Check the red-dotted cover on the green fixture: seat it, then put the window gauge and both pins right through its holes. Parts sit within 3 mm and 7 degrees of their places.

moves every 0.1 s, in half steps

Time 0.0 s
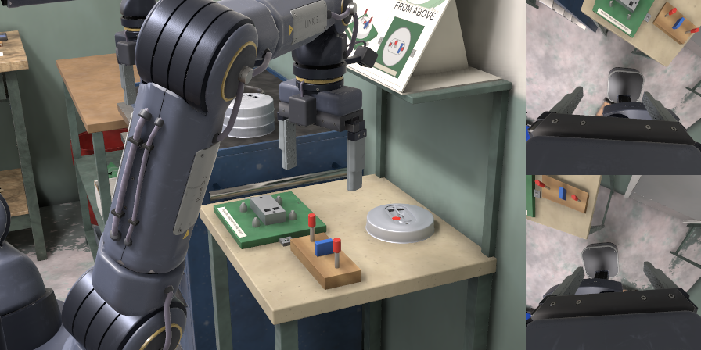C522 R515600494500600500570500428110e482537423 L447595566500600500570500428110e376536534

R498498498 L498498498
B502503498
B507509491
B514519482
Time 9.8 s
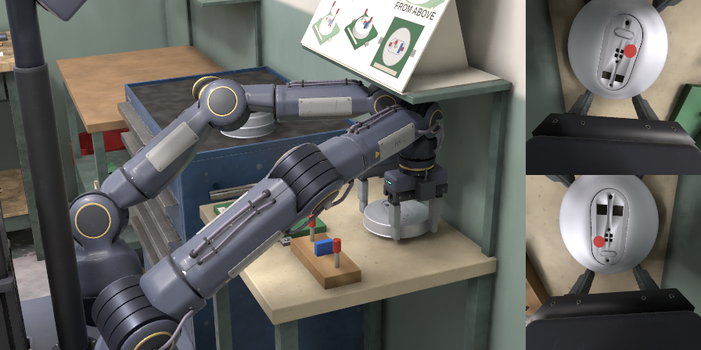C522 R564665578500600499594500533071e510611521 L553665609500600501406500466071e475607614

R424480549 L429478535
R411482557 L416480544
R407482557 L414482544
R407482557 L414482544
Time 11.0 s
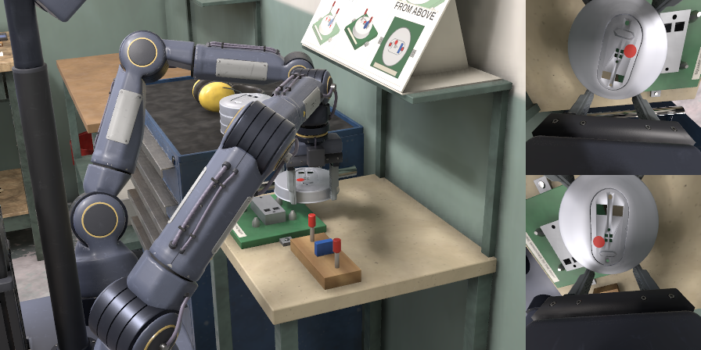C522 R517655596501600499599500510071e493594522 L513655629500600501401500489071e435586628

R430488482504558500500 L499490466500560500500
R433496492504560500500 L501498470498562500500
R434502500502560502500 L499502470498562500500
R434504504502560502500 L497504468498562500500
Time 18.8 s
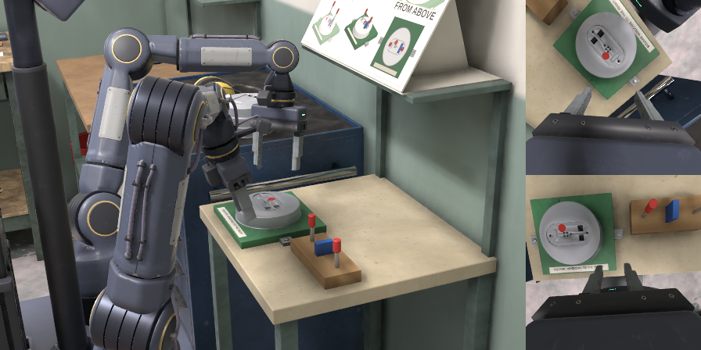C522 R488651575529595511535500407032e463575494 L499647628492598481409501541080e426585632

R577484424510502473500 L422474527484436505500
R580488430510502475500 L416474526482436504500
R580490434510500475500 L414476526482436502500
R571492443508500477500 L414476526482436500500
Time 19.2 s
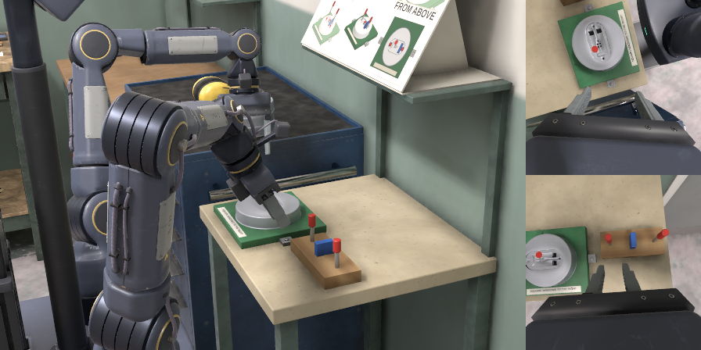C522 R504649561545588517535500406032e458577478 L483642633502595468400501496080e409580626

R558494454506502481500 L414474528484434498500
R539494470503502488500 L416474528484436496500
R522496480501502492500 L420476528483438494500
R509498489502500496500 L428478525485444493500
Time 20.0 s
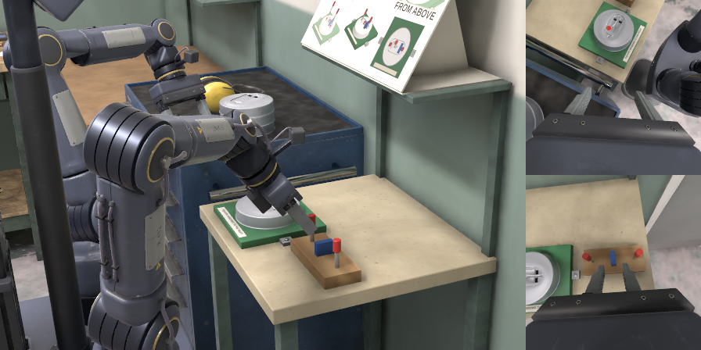C522 R514648554554582520534500406032e455578472 L457635643534587463426500433080e388577604

L496498498500498500500
L500498498
hold
hold
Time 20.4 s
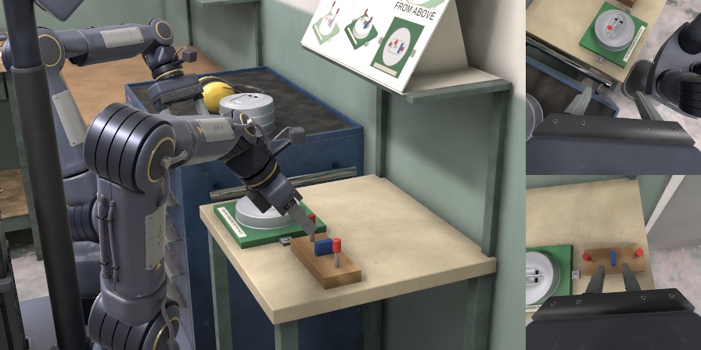C522 R514648554554582520534500406032e455578472 L457634643534587464428500431080e388577603

hold
R500498500
R502500500 L500500498
hold
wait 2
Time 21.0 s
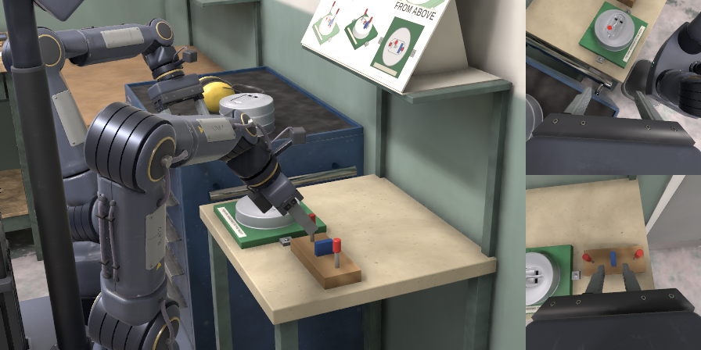C522 R514648554554582520534500406032e455578472 L457635643534587464427500431080e388577603

R508510501
R516524504500502500500
R525536508
R527540510
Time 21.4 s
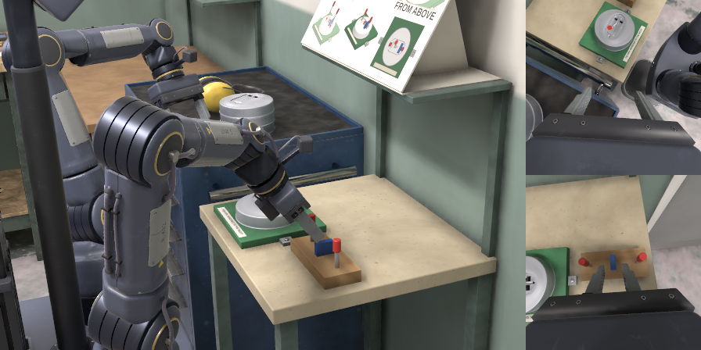C522 R517652555554582519533500406032e457577476 L457635643534587464427500431080e388577603

R527538510
R523534508
R516524504
R510514503
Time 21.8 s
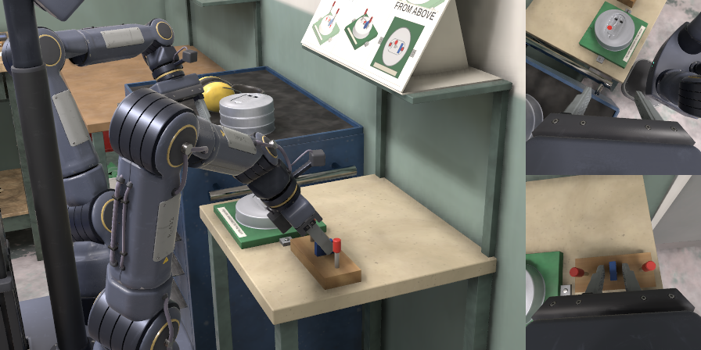C522 R522660557554582519533500406032e461577482 L457635643534587464427500431080e388577603

R502506500
hold
hold
R500498500500500500468
hold
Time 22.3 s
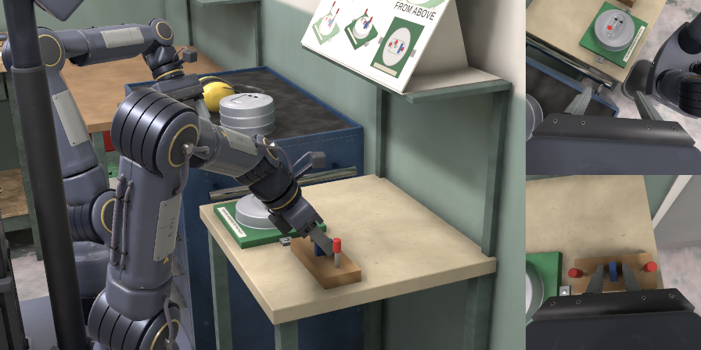C522 R522660557554582519533500406032e462577482 L457635643534587464427500431080e388577603

hold
hold
hold
hold
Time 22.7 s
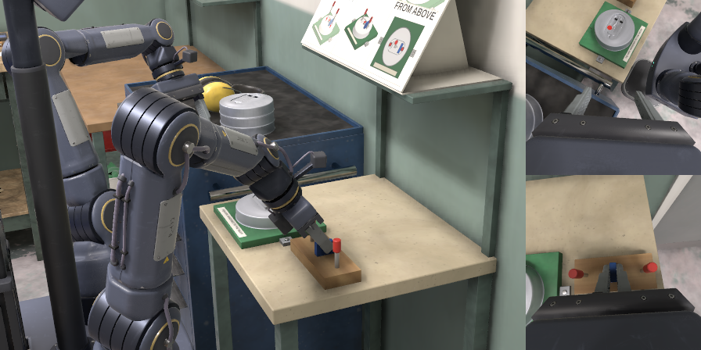C522 R523660557554582519533500406011e462576482 L457635643534587464427500431080e388577603

R498498498
R498490498
R498482498
R500472500
R496466500
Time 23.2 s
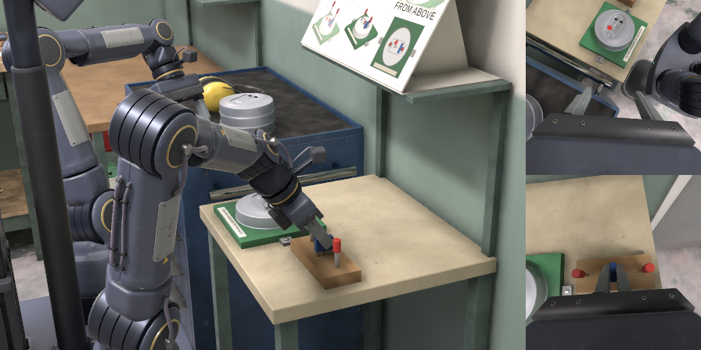C522 R522657557554582519533500406011e461577481 L457635643534587464427500431080e388577603

R482460502
R465458507
R446460523
R433464540
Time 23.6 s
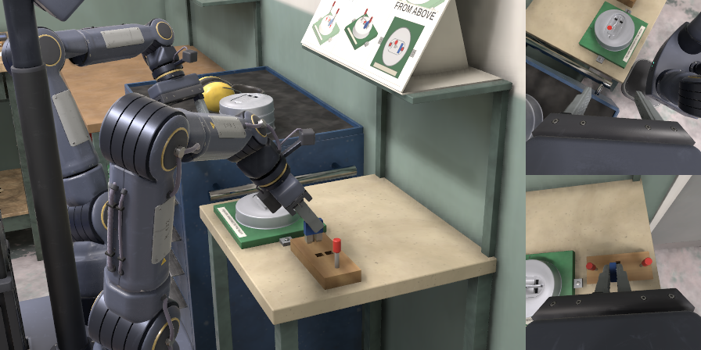C522 R516649559554582519533500406011e458577478 L457635643534587464427500431080e388577603

R436474562
R447482579500498500500
R458492592
R465500596
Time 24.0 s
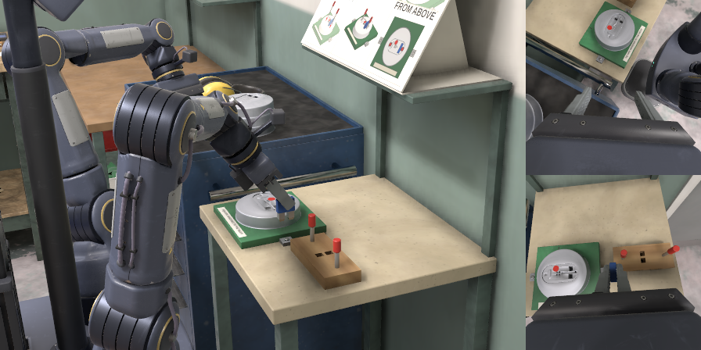C522 R505645575554582519534500406011e461575489 L457635643534587464427500431080e388577603

R471508593
R478512588
R485514574 L500498498
R491514559
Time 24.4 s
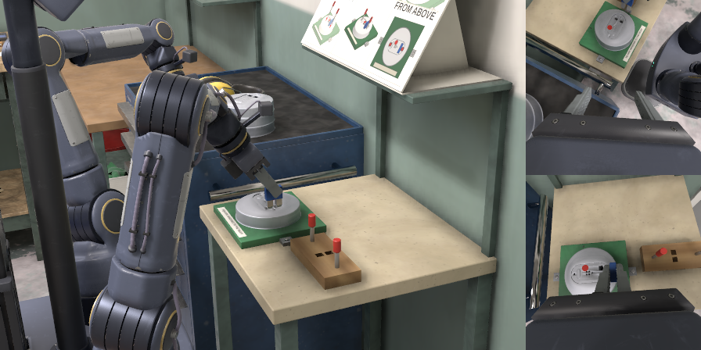C522 R500648593554582519534499406011e465576507 L457635643534587464427500431080e388577603

R494510541
R496506522
R497500508
hold
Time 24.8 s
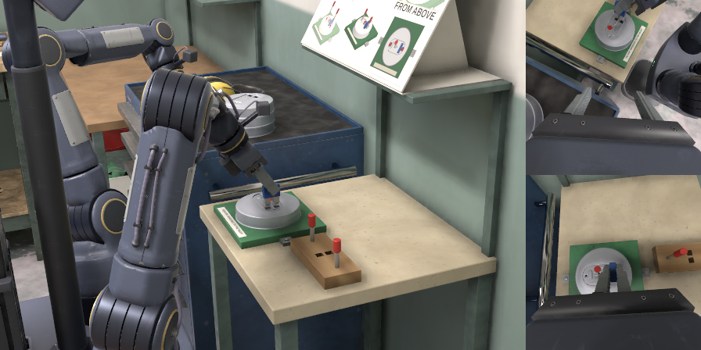C522 R499649599554582519534500406011e465577513 L457635643534587464427500431080e388577603

R500498498
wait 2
R500502496
R500504496
R502508496
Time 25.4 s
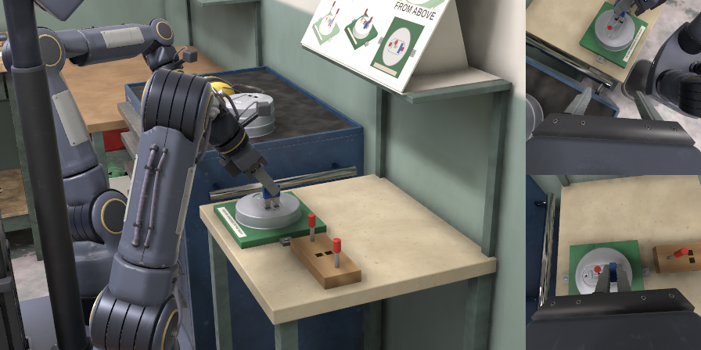C522 R499650599554582520534500406011e465577513 L457635643534587464427500431080e388577603

R500512496
R500516496
R498518498
R500518498
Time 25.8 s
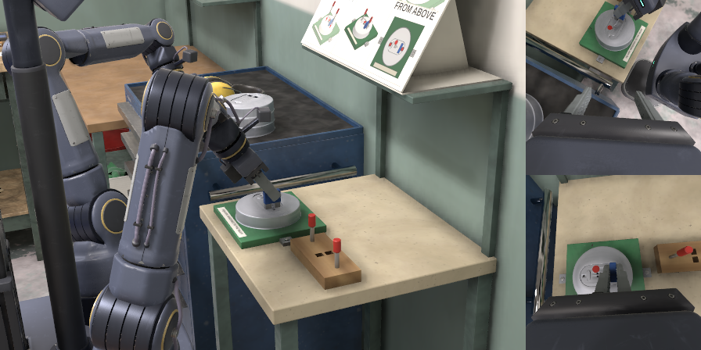C522 R500653599554582520534500406011e465578514 L457635643534587464427500431080e388577603

R500516498
R500510498
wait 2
R500500498500500500517
hold
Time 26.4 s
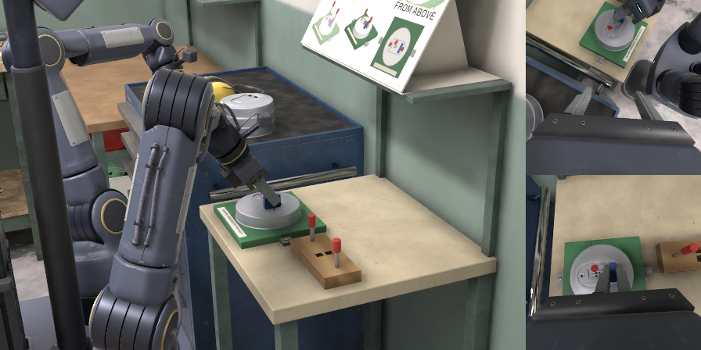C522 R500655599554582520534500406011e466578515 L457635643534587464427500431080e388577603

hold
hold
hold
hold
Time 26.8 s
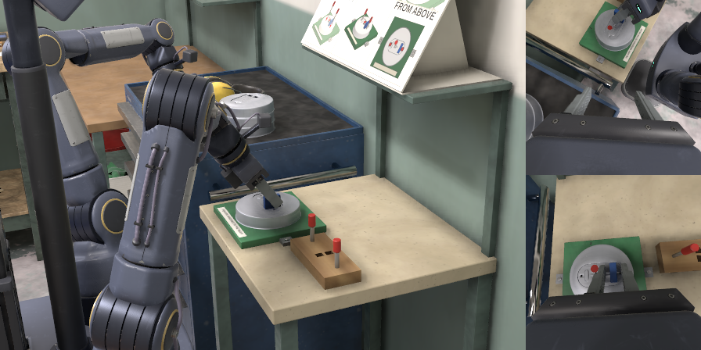C522 R500655599554582519534500406028e466578515 L457635643534587464427500431080e388577603

R498492498
R498482500
R498466498
R499452494
